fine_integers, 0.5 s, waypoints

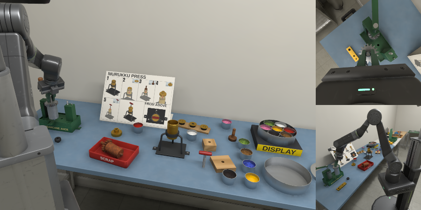R 604 -171 1020, 42 10 -90, 24 -97 0, 14. Base. Camera -604 -27 1533, 75 -50 -43, -54 -84 3
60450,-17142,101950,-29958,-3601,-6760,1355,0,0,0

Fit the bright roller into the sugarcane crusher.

62199,-19154,102171,-29947,-3598,-6812,0,-7,9,2
